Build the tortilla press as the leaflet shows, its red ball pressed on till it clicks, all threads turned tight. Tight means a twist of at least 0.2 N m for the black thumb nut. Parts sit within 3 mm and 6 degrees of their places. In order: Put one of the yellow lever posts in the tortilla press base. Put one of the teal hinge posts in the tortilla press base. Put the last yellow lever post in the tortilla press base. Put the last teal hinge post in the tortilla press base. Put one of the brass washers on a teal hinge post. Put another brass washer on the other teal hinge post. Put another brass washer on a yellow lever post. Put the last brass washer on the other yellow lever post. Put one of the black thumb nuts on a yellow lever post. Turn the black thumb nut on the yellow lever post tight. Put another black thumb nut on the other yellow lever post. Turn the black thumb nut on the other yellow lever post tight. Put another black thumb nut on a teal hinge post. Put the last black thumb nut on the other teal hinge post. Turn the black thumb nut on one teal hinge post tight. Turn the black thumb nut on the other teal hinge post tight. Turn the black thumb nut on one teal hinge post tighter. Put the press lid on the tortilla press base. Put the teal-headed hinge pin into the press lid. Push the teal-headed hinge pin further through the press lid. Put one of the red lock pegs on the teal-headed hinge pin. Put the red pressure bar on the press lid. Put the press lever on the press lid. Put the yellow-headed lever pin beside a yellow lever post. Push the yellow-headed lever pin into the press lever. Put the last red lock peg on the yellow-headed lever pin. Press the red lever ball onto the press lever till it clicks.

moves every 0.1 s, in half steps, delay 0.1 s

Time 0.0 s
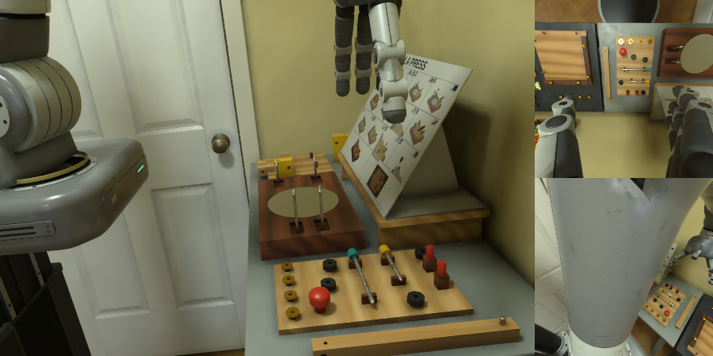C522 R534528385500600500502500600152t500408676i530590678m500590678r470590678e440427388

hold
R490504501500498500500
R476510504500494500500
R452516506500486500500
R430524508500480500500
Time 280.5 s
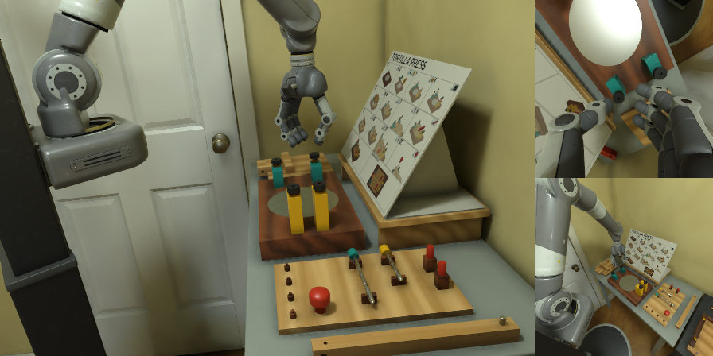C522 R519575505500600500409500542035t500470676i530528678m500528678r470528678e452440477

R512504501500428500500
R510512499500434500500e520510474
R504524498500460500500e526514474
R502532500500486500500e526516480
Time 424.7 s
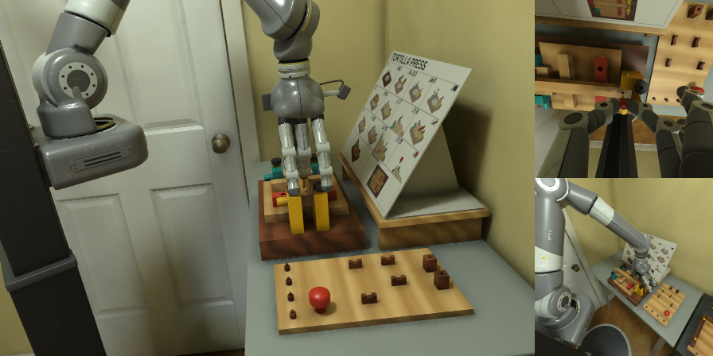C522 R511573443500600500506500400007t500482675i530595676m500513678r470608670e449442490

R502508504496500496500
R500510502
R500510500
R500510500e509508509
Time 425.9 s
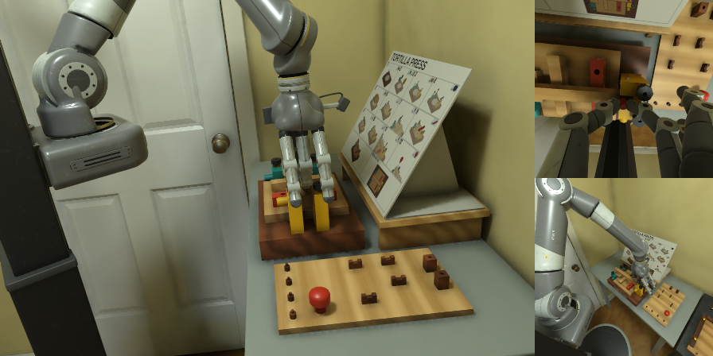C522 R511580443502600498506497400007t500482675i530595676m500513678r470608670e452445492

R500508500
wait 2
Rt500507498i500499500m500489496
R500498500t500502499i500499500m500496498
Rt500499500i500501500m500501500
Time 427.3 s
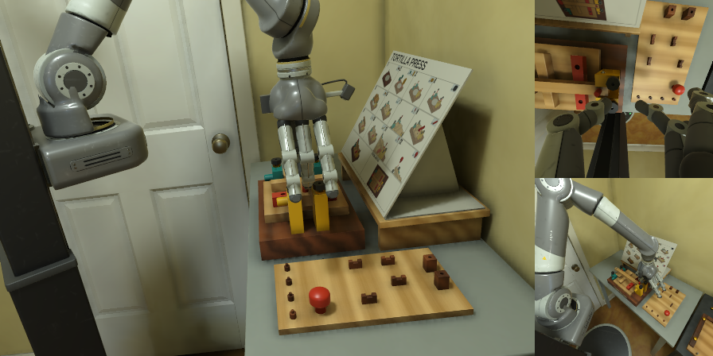C522 R511570426501600498506498400044t500465676i530611668m500532678r470615665e453443483

R500536380i500510492
R499556386500502500500t500499500r500504496
R497568396500504500500i500503498
R499570410
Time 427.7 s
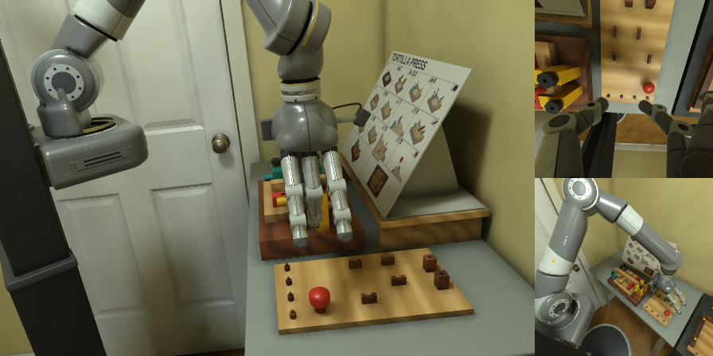C522 R510579397500600500504500400051t500462676i530624657m500536678r470624657e470454463

R500568426
R501558458
R501544486
R500524502
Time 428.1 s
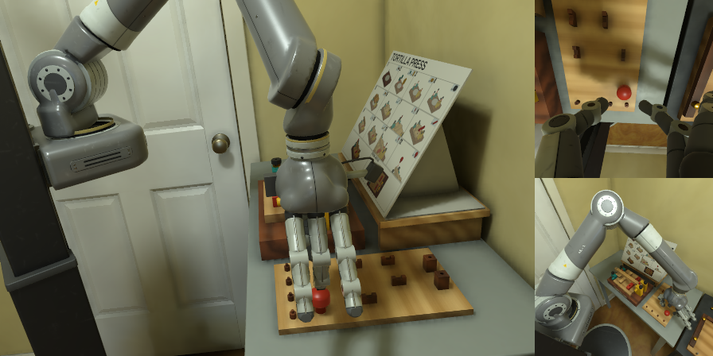C522 R510592383499600501503501400051t500462676i530625657m500536678r470624657e476462453

R500508504
R500500502500500500500
hold
hold
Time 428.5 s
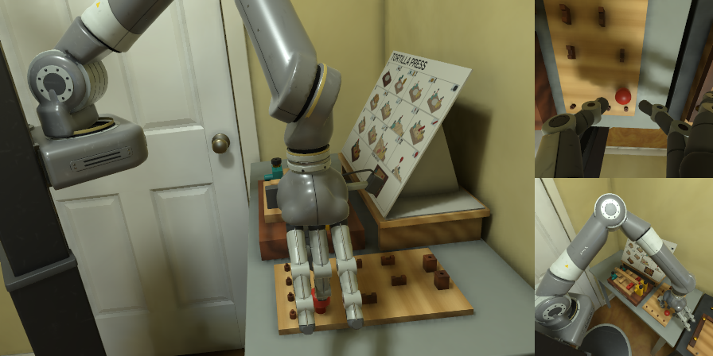C522 R510595384500600500503500400051t500462676i530625657m500536678r470624657e478463452

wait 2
R500516500t500505500m500495500
R500532500
R500540500t500505500m500495500
R500536500t500505500m500495500
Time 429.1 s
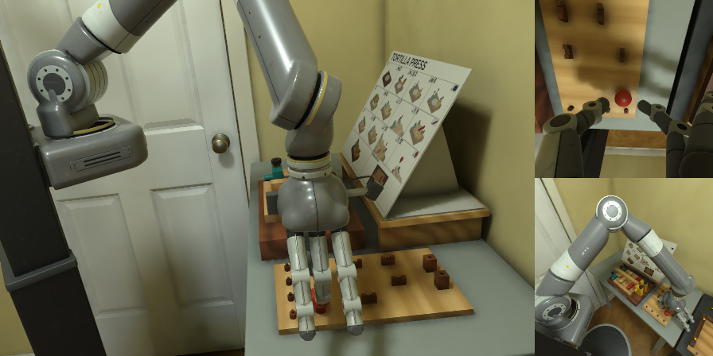C522 R510600384500600500503500400044t500465676i530625657m500532678r470624657e480466451

R498520500t500505500m500495500
Rt500505500m500495500
Rt500505500m500495500
R500500500t500505500m500495500
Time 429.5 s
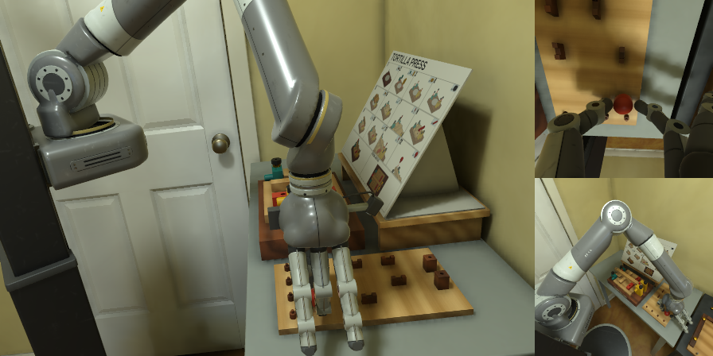C522 R510604384500600500503500400033t500470676i530625657m500527678r470624657e480468450

Rt500505500m500495500
Rt500501500m500497499
Rt500505498i500498502m500490496r500496503
Rt500509497i500493506m500484494r500493506
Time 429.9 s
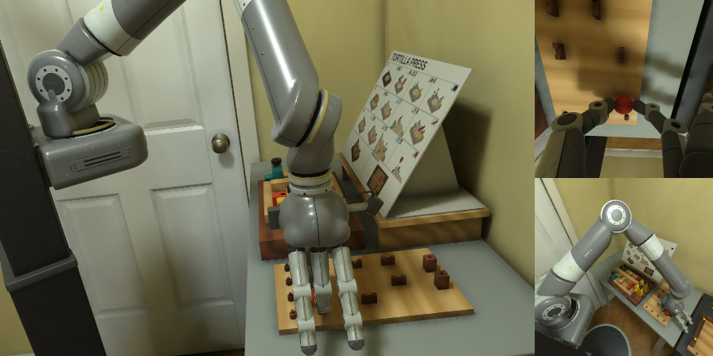C522 R510604384500600500503500400029t500473676i530625657m500525679r470624657e480468450

Rt500511496i500491508m500483494r500492506
Rt500512496i500491507m500483494r500492506
Ri500492506r500492506
Ri500493505r500492505
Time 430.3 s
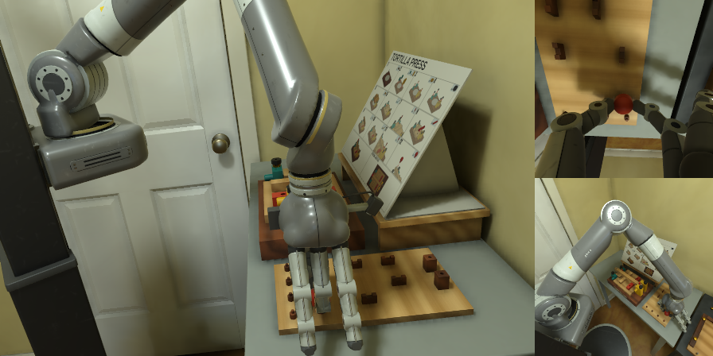C522 R510604384500600500503500400026t500473675i530614666m500523678r470615664e481468450

R500496500i500497502r500492505
R500480500r500492505
R500462506i500501499r500493504
R498442528r500493504e477464538
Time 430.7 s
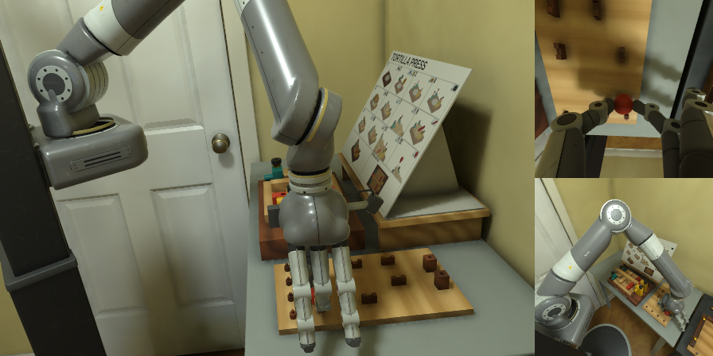C522 R510601384500600500503500400026t500473675i530606672m500523678r470606670e479465452

R498428554r500493504
R498420576
R497420589r500494503
R498424596
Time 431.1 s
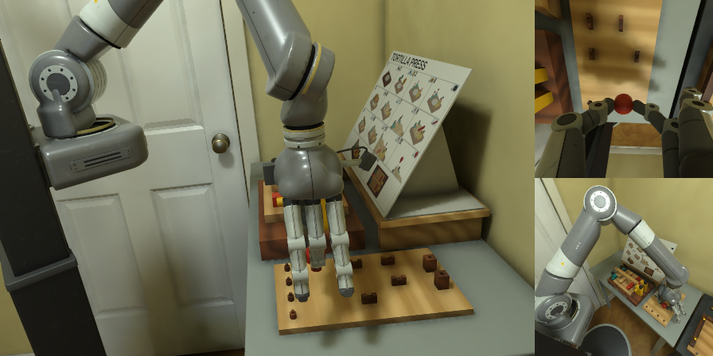C522 R510585396500600500503500400026t500473675i530603673m500523678r470599674e469453466

R498430602
R497440609
R495452613
R496466619
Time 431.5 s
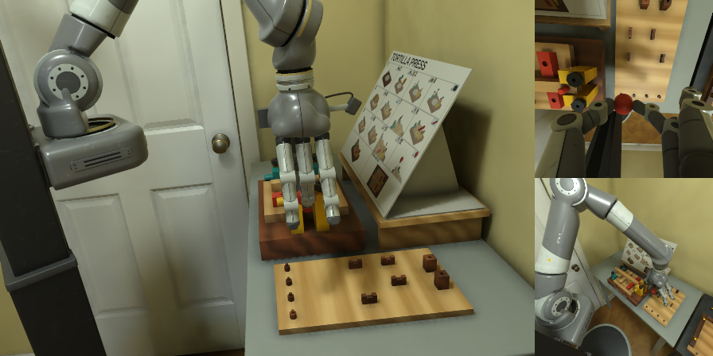C522 R509572416501600500503500400026t500473675i530603673m500523678r470595676e457444477

R496478623
R496486625e447488559
R496490623500500500500
R496494623
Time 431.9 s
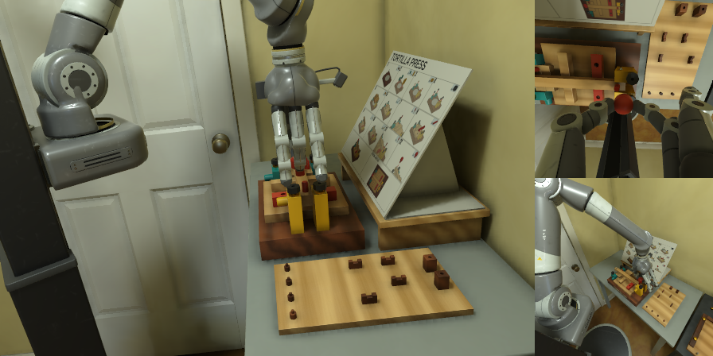C522 R508566446500600499503499400026t500473675i530603673m500523678r470595676e440439493

R496496621
R496500623
R498504623
R498508623
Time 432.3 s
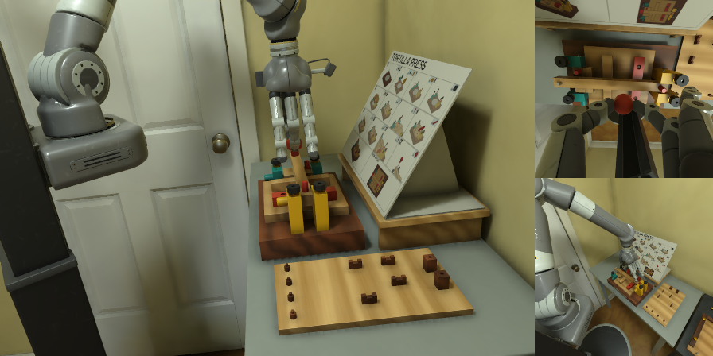C522 R508565473500600499503499400026t500473675i530603673m500523678r470595676e431439504

R496510621
R495512613
R498514598
R499524562
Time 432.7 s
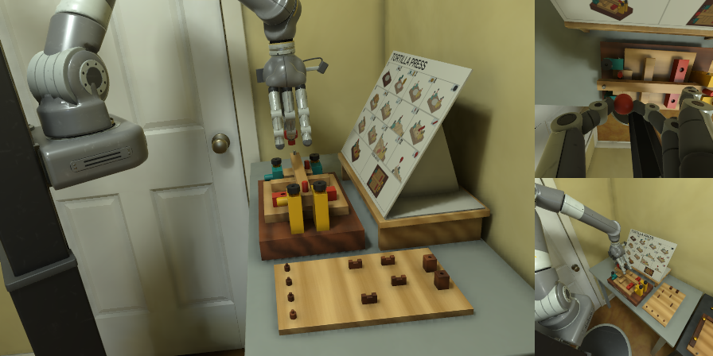C522 R507567497500600499503499400026t500473675i530603674m500523678r470595676e427442512

R500530526
R500520504
hold
hold
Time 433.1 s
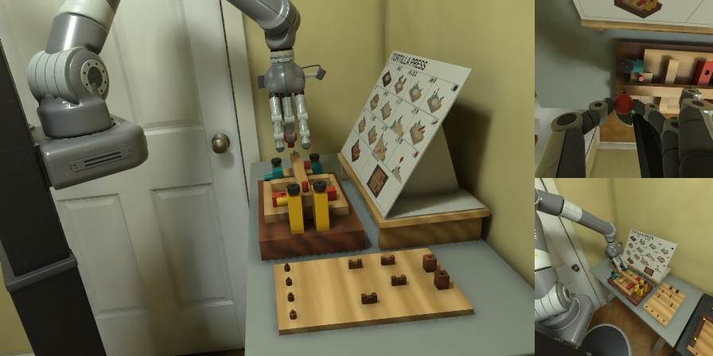C522 R507572505500600499503499400026t500473675i530603674m500523678r470595676e427446516

hold
hold
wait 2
R502502500
R504504500500500502500
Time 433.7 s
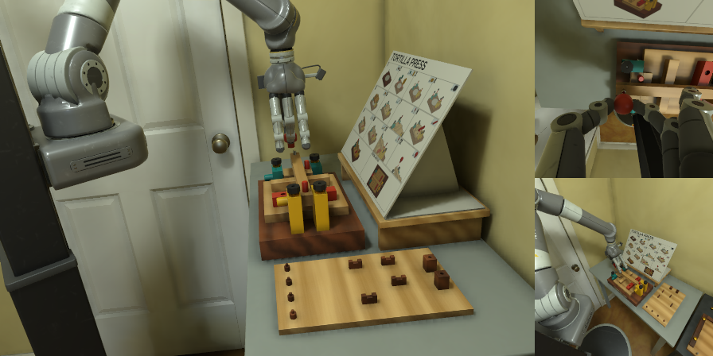C522 R507572505500600500503500400026t500473675i530603674m500523678r470595676e427446516

R506506500
R508508499
R508508501500500502500
R506506501
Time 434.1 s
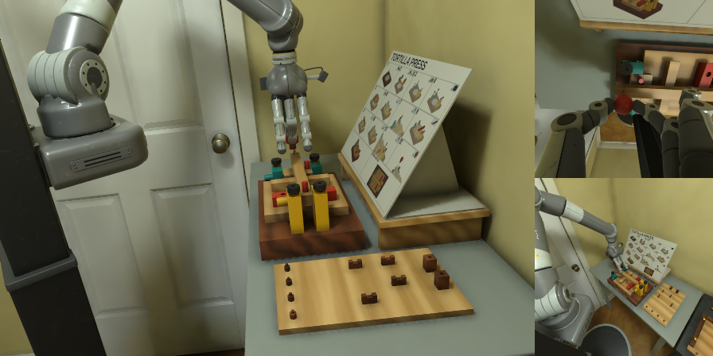C522 R509574505499600500503500400026t500473675i530603674m500523678r470595676e430448517

R504508500
R502510498
R500510498
R500508500
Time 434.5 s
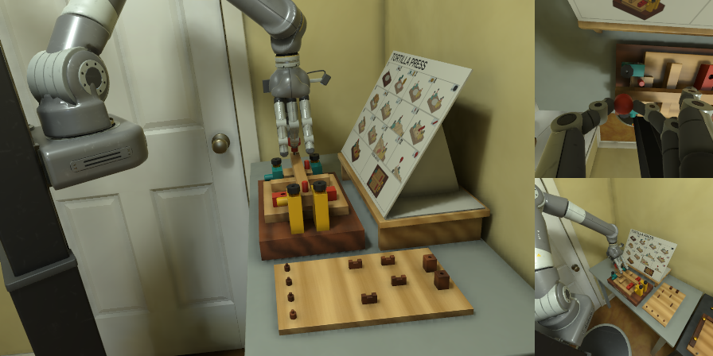C522 R509575505498600500503500400026t500473675i530603674m500523678r470595676e431449518

R500508500
R500510500
R500508500
hold
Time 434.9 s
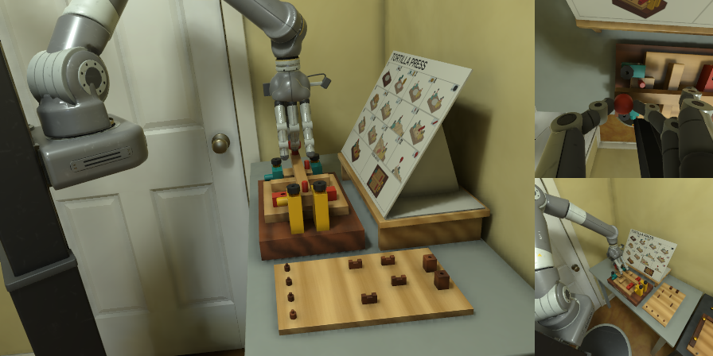C522 R509578505498600500503500400026t500473675i530603674m500523677r470595676e432450518

hold
R498504500t500519493i500507495m500472489r500503499
R498506500t500529487m500458478
R500508498t500531486i500506496m500456476r500501500
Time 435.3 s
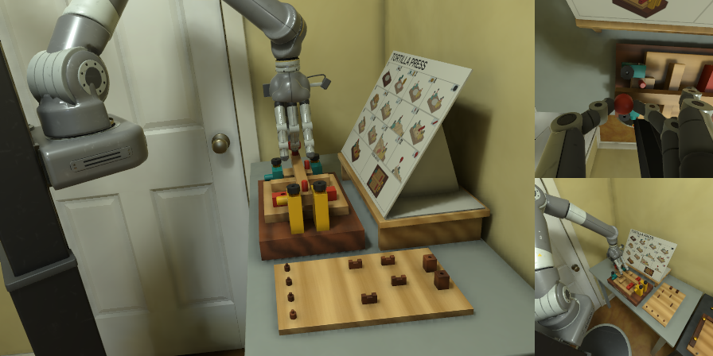C522 R509578505499600500503500400025t500474675i530603673m500523677r470597675e432450518

R500510498m500456476r500498501
R500514500i500505497
R500520498r500498501
R498524498m500456477
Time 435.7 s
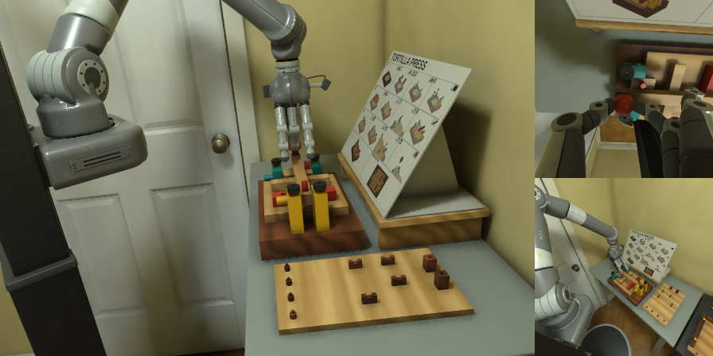C522 R509578505499600500503500400024t500475675i530606671m500523677r470596676e433450519

R498528498
R500528498
hold
R498518498
R498508498
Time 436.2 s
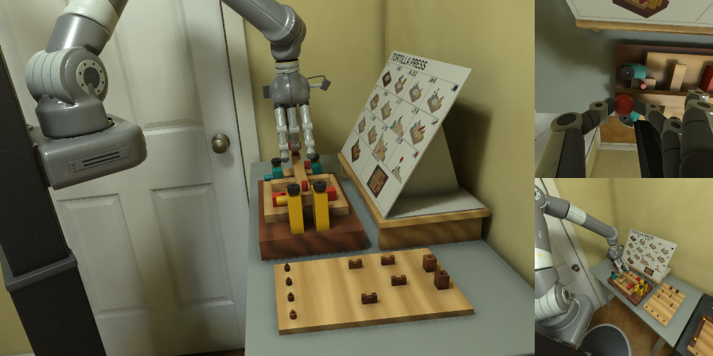C522 R509578505499600500503500400024t500475674i530608670m500523677r470595676e432450518

R498502498
R498498498
R500498498m500455476r500499500
hold
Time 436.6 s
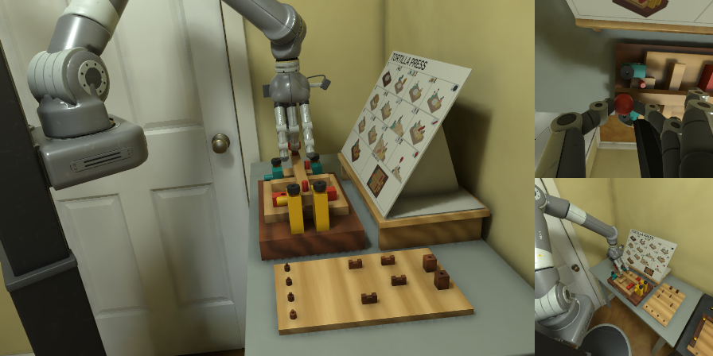C522 R509578505499600500503500400024t500475674i530608670m500523677r470595676e432450518

hold
hold
R500498498502500500500
R500496498504500500500
R500492498504500500500
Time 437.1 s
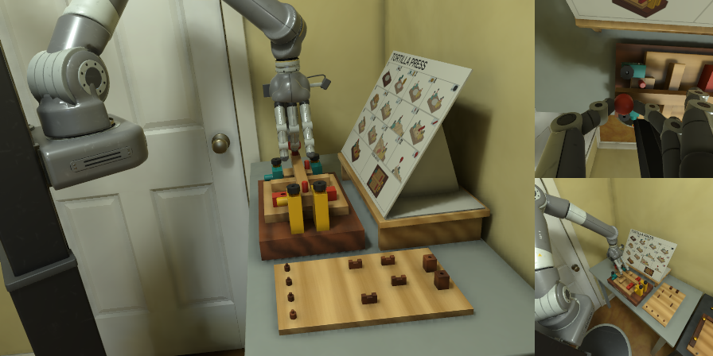C522 R509578505499600500503500400024t500475675i530608670m500522677r470594676e432449518

R500492498504500502500
R500494498504500502500
R500496500
R500498500
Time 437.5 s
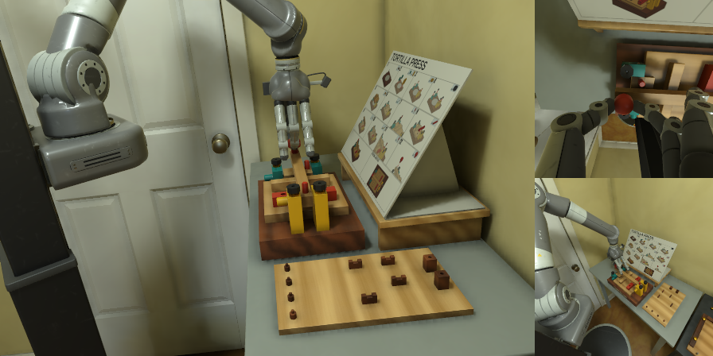C522 R509576505498600503503503400024t500475675i530608670m500522677r470594676e432448516

hold
hold
hold
hold
R500504502
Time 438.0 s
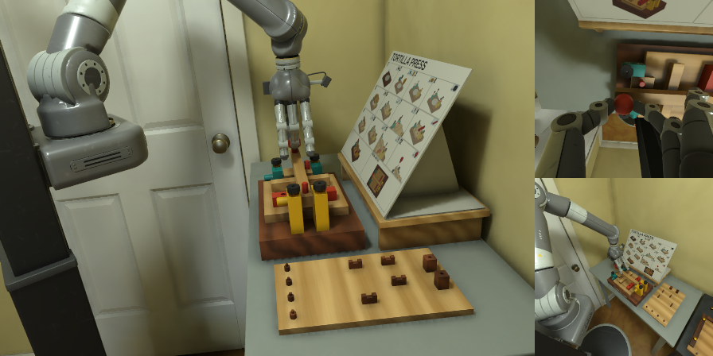C522 R509576505498600503503503400024t500475675i530608670m500522677r470594676e432448516

R500508502498500500500
R500508502496500498500
R498508502496500498500
R498506500
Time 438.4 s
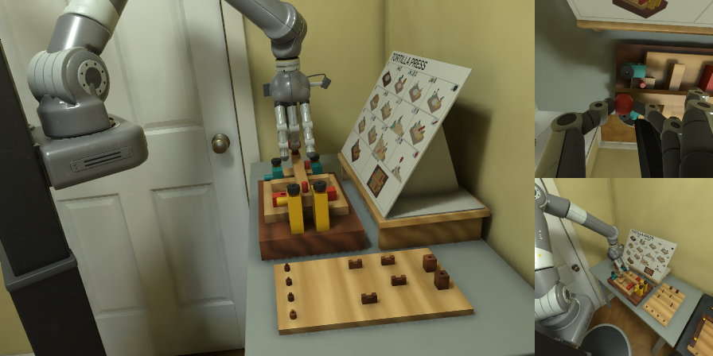C522 R509578505499600500503500400024t500475675i530608670m500522677r470594676e432449518

R500504500498500500500
R500504500
hold
hold
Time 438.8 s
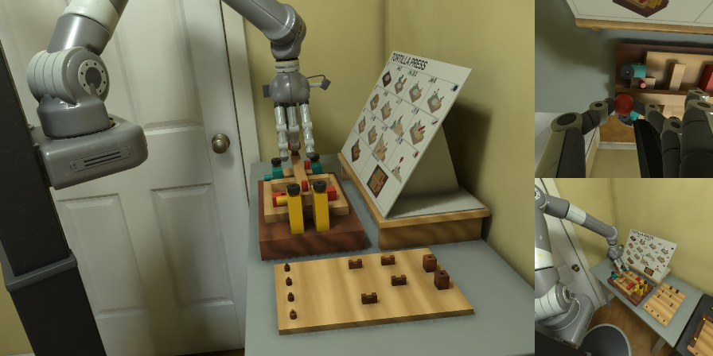C522 R509578505499600499503499400024t500475675i530608670m500522677r470594676e432450519

Rt500523491m500465484
Rt500508498m500487496
Rt500499500m500501500
Rt500498500m500502500
Rt500497500m500503500
Rt500496500m500503500
Rt500486500i500508494m500514500r500514493
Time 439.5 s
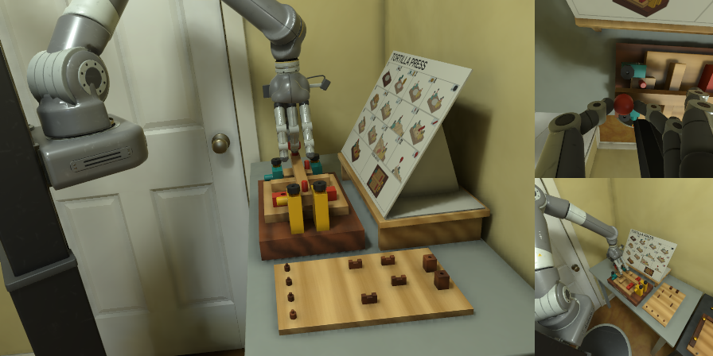C522 R509578505499600499503499400031t500471675i530608670m500526677r470594676e432450518

Rt500481500i500511492m500520500r500517491
R500498500t500484501i500509493m500517501r500521488
Rr500518488
Ri500505496r500513490
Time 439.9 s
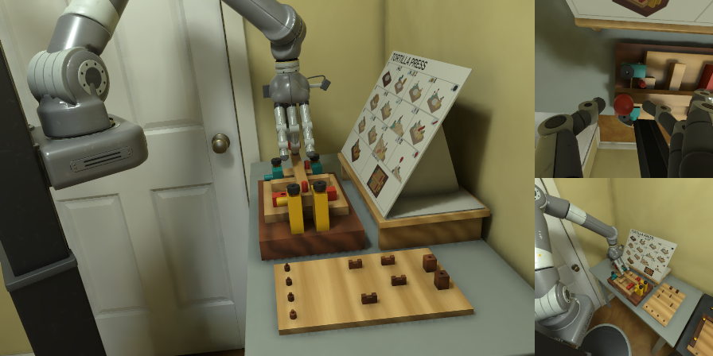C522 R509578505499600499503499400067t500454676i530615665m500545678r470616664e432450518

Rm500501500r500508493
Ri500505496
Ri500505496
R500496500i500505495
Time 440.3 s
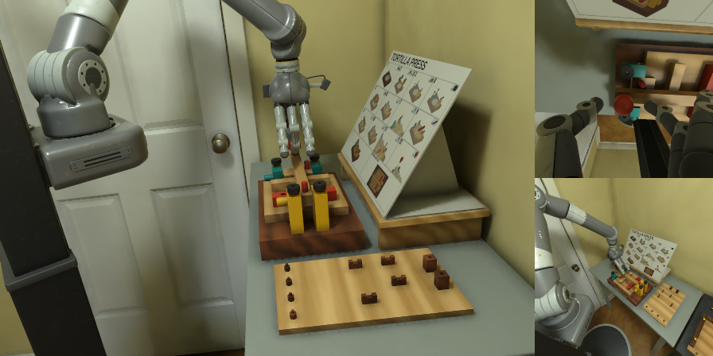C522 R509578505499600499503499400070t500453676i530620662m500545678r470624658e432450518

R500484500
R500466500i500505496
R498444498i500503497
R490428499
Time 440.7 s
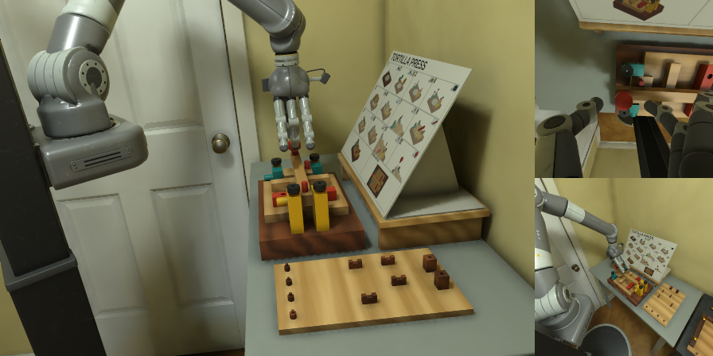C522 R509571505499600499503499400070t500452676i530621660m500546678r470624657e429446516

R474422500i500505496e448462472
R456424498i500505496
R440434499
R436446497
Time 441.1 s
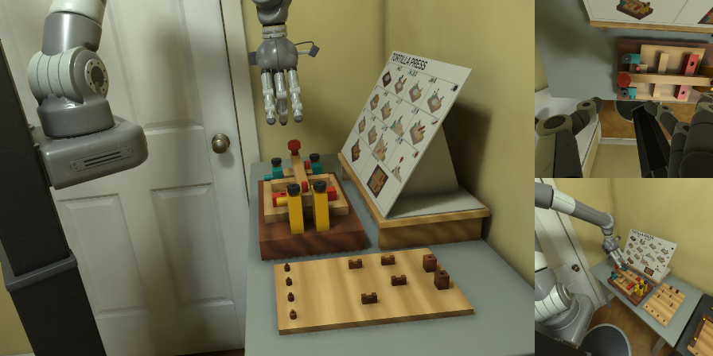C522 R502556505499600500503500400070t500452676i530623658m500546678r470624657e419439510

R448462496
R464476499
R482490501
R496498500
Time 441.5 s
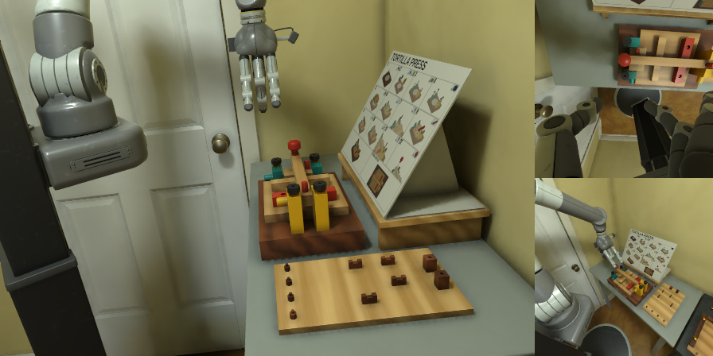C522 R492548505499600500503500400070t500452676i530625657m500546678r470624657e406431499

hold
hold
hold
hold
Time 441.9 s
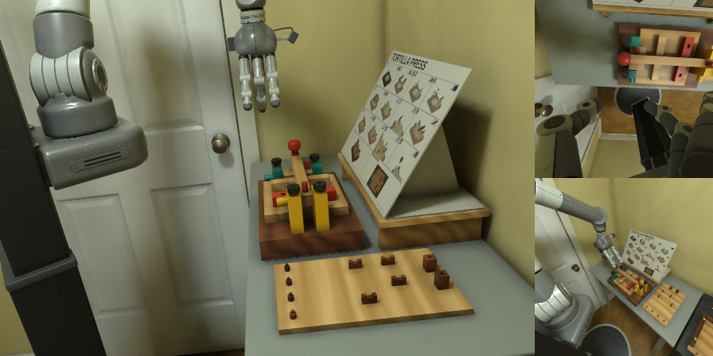C522 R492549505499600499503500400070t500452676i530625657m500546678r470624657e406431499

hold
hold
hold
hold
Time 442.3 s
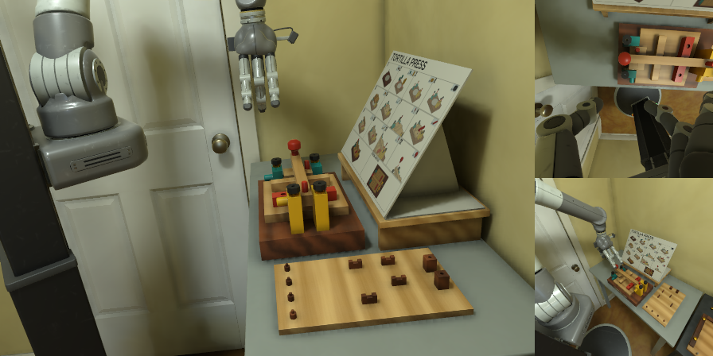C522 R492549505499600499503499400070t500452676i530625657m500546678r470624657e406431499

hold
hold
hold
hold
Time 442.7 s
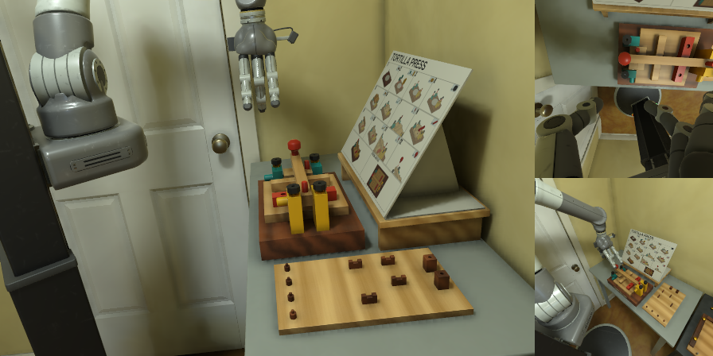C522 R492549505499600499503499400070t500452676i530625657m500546678r470624657e406431499

done
